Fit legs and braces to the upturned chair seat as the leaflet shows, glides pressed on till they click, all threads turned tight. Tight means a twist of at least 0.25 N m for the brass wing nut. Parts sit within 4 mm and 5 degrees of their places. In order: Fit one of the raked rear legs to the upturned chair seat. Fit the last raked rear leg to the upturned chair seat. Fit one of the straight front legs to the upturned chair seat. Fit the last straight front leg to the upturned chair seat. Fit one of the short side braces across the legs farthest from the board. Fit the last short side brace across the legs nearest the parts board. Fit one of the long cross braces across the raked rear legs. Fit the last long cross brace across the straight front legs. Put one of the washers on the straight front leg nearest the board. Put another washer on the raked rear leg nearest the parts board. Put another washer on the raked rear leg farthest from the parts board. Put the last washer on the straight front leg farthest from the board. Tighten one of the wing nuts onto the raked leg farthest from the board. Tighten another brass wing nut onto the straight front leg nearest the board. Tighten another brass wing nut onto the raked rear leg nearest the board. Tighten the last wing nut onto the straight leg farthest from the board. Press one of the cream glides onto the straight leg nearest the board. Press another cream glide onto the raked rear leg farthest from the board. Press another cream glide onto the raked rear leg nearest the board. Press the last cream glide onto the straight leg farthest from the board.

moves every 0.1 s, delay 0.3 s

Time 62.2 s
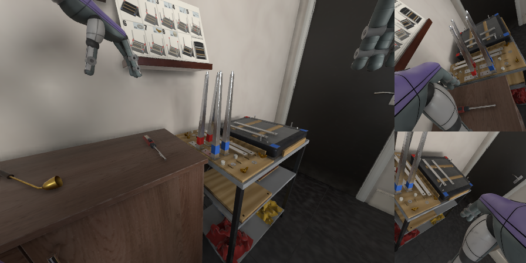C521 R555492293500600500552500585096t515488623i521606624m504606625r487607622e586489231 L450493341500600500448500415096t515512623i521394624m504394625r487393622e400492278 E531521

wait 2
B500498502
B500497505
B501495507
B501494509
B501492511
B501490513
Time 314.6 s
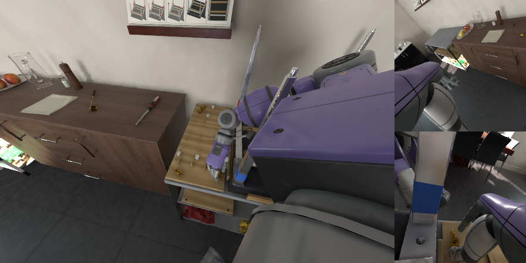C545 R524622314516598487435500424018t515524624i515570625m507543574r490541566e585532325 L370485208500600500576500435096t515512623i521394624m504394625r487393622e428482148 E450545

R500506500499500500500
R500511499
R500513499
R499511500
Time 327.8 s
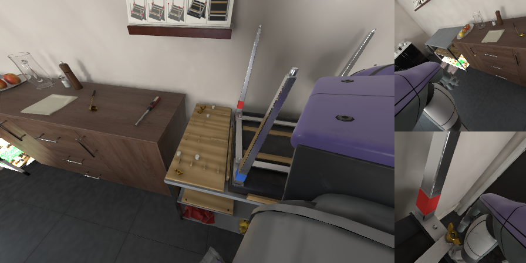C545 R652605365500600502599500512021t515521624i516572625m506544569r490541562e607523297 L370485208500600500576500435096t515512623i521394624m504394625r487393622e428482148 E450545

R482501507
R485501512
R491501517i501496500
R497501519
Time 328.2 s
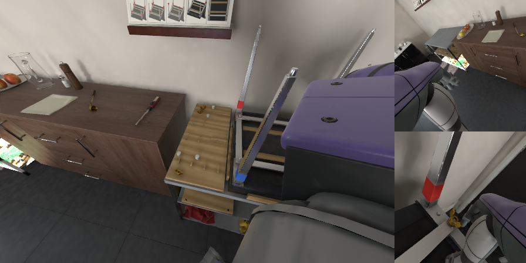C545 R644605363500600501599500512038t515511624i515584625m506544574r490540566e607519295 L370485208500600500576500435096t515512623i521394624m504394625r487393622e428482148 E450545

R504500518i502495501
R510501516i503496501
R514501511
R518501502i502503500
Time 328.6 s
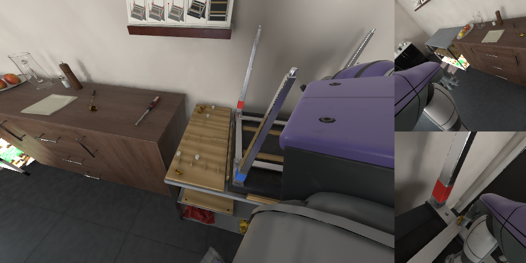C545 R641605368500600500599500511039t515510624i513585625m506543574r490540566e605521299 L370485208500600500576500435096t515512623i521394624m504394625r487393622e428482149 E450545

R517501494
R514501488i501506500
R509500483i500507500
R502500481i499507500
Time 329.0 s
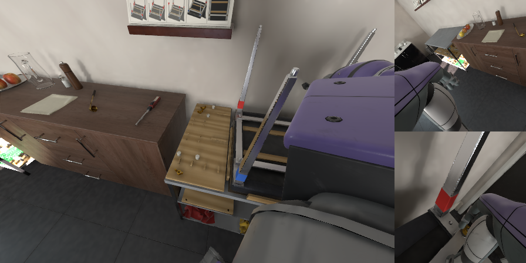C545 R646605372500600501599500512035t515510624i516577625m506543574r490540566e604523303 L370485208500600500576500435096t515512623i521394624m504394625r487393622e428482148 E450545

R495500483i499506500
R489500486i498503500e506495487
R484500492i498500500
R482500499i498497500
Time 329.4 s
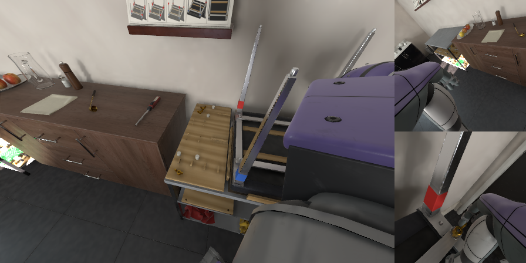C545 R649605366500600501599500512038t515510624i518584626m506543574r490540566e606521298 L370485208500600500576500435096t515512623i521394624m504394625r487393622e428482148 E450545

R483500506i498494500
R486501512i498492500
R492501517i499491500
R497500519i501491500
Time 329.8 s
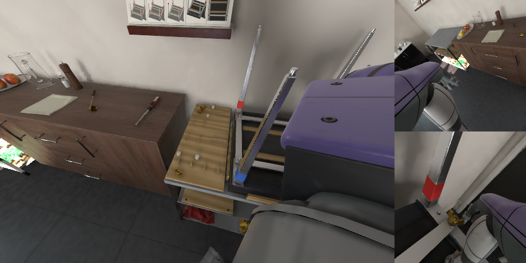C545 R644605363500600501599500512042t515510624i516590625m506543574r490540566e607519295 L370485208500600500576500435096t515512623i521394624m504394625r487393622e428482148 E450545

R503500521i503493500
R510501516
R516501509i502501501
R519501501i501503501
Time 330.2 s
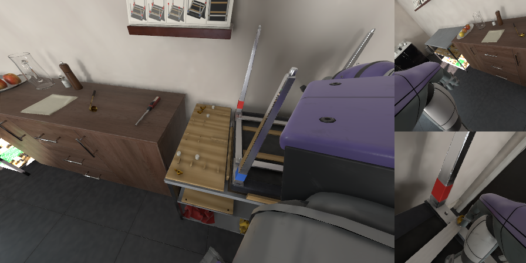C545 R641605368500600501599500511038t515510624i513583625m506543574r490540566e605521300 L370485208500600500576500435096t515512623i521394624m504394625r487393622e428482149 E450545

R517501493i501506501
R513500488i501507500
R508500483i500508500
R502500481i499507500
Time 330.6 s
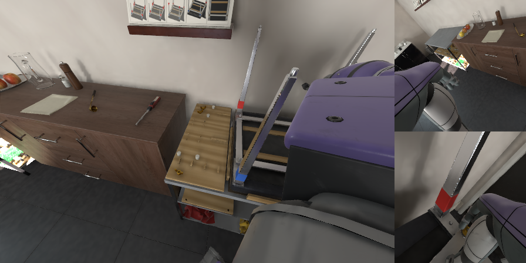C545 R646605372500600501599500512035t515510624i515577625m506543574r490540566e604524303 L370485208500600500576500435096t515512623i521394624m504394625r487393622e428482148 E450545

R495500482i498506500
R489500486
R484500493i498499499
R482501499i498497499
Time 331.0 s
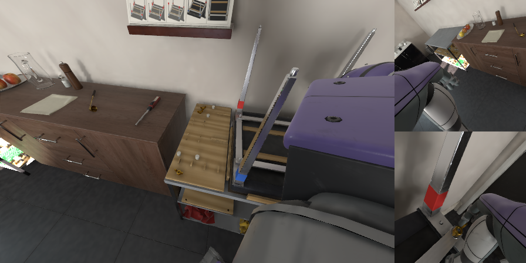C545 R649606366500600501599500512038t515510624i517585626m506543574r490540566e606522298 L370485208500600500576500435096t515512623i521394624m504394625r487393622e428482148 E450545

R483500507i499494500
R486500512i499493500
R492500517i501492501
R498500519i502492501
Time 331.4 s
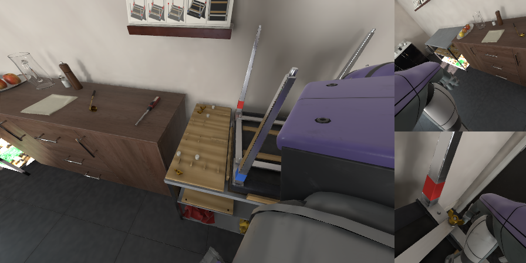C545 R644606363500600501599500512041t515510624i515590625m506543574r490540566e607519295 L370485208500600500576500435096t515512623i521394624m504394625r487393622e428482148 E450545

R504500519i503493501
R510501516i503495500
R515501509
R518501501i501503500
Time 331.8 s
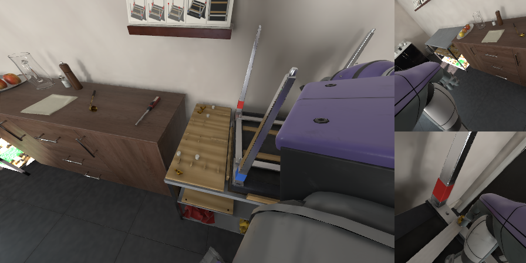C545 R641606368500600500599500511038t515510624i513584625m506543574r490540566e605520300 L370485208500600500576500435096t515512623i521394624m504394625r487393622e428482149 E450545

R517501493i501505500e504505495
R514501488i501507500
R509500483i500508500
R502500482i499508500
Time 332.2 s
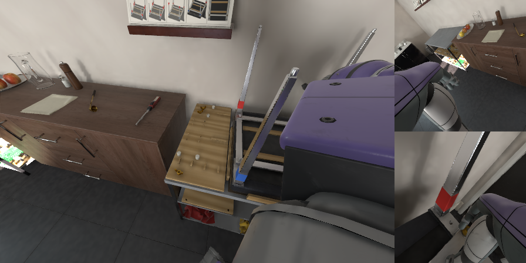C545 R646606372500600501599500512034t515510624i516576625m506543574r490540566e603523303 L370485208500600500576500435096t515512623i521394624m504394625r487393622e428482148 E450545

R495500482i498507500
R488500486
R484500493i498500500
R483500499i498497500
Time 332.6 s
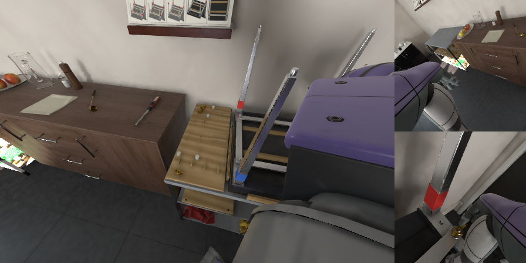C545 R649606366500600501599500512038t515510624i517584625m506543574r490540566e606522298 L370485208500600500576500435096t515512623i521394624m504394625r487393622e428482148 E450545

R488500501i498495501
Ri499493501
Ri500492501
Ri501491500
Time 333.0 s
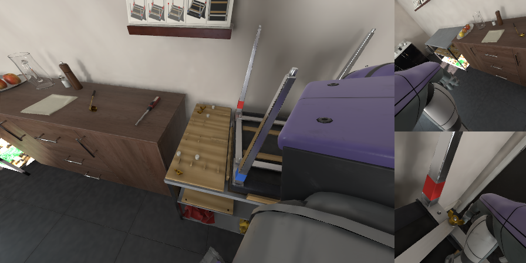C545 R644606363500600501599500512042t515510624i515590625m506543574r490540566e607519295 L370485208500600500576500435096t515512623i521394624m504394625r487393622e428482148 E450545

Ri501492500
Ri501492500
R499500500
Ri502494500
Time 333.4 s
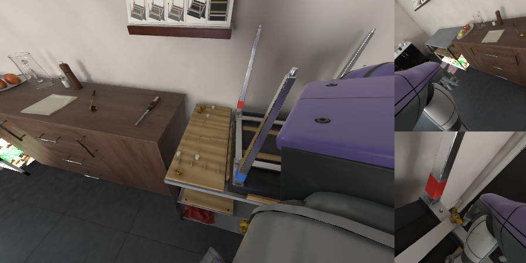C545 R643606363500600501599500512040t515510624i514586626m506543574r490540566e607519296 L370485208500600500576500435096t515512623i521394624m504394625r487393622e428482148 E450545

R496500504
R492500509
R492501515i501497499
R496501518i501498499
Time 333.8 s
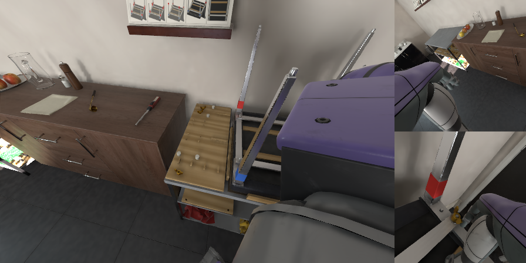C545 R642606363500600501599500512037t515510624i514582626m506543574r490540566e607519296 L370485208500600500576500435096t515512623i521394624m504394625r487393622e428482148 E450545

R503500518
R509500516i501501500
R515500510i501503501
R518500504i501505501
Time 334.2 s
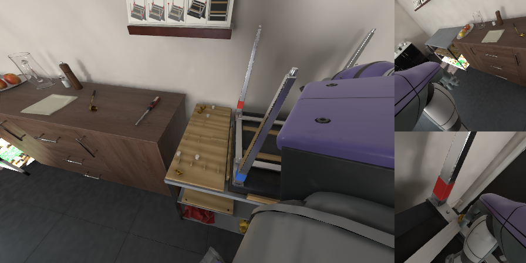C545 R640606368500600501599500511036t515510624i515579625m506543574r490540566e605520300 L370485208500600500576500435096t515512623i521394624m504394625r487393622e428482148 E450545

R518501496i500506501
R515501490i500507500
R510500484
R505500481i499506500
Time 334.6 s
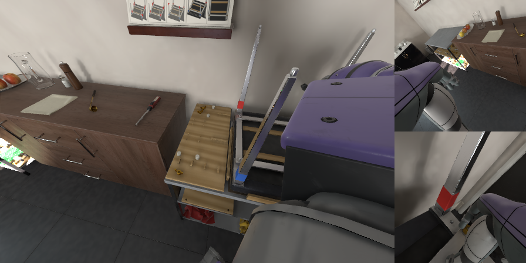C545 R645606372500600501599500512035t515510624i516578625m506543574r490540566e603523304 L370485208500600500576500435096t515512623i521394624m504394625r487393622e428482148 E450545

R498500482
R491500485i498503500
R485500491i498500499
R483500497i498497499e502498495
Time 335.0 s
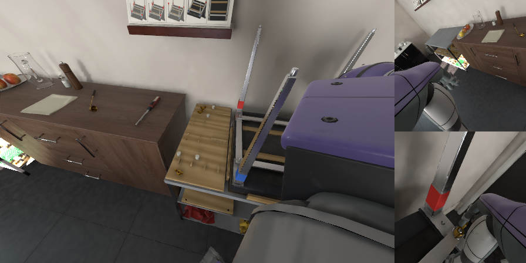C545 R649606367500600501599500512038t515510624i517584626m506543574r490540566e605522300 L370485208500600500576500435096t515512623i521394624m504394625r487393622e428482148 E450545

R487500500i498495500
R493500501i499493500
Ri500492501
Ri501491501
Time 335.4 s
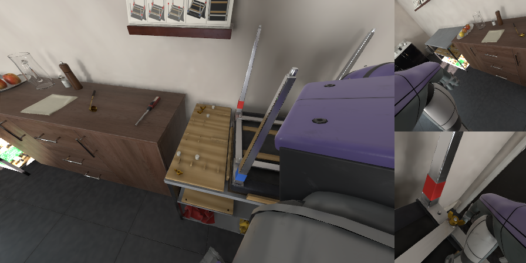C545 R644606363500600501599500512042t515510624i515590625m506543574r490540566e607519296 L370485208500600500576500435096t515512623i521394624m504394625r487393622e428482148 E450545

Ri502491500
Ri502491500
hold
hold
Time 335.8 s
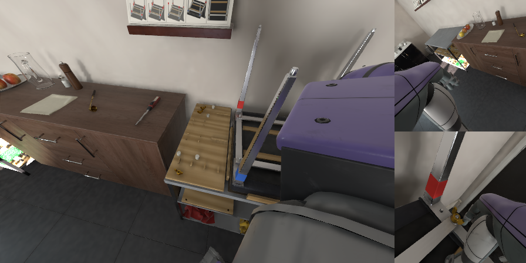C545 R643606363500600501599500512040t515510624i513587625m506543574r490540566e607519296 L370485208500600500576500435096t515512623i521394624m504394625r487393622e428482148 E450545

R495500504i501494500
R492500507
R491500510
R493500511
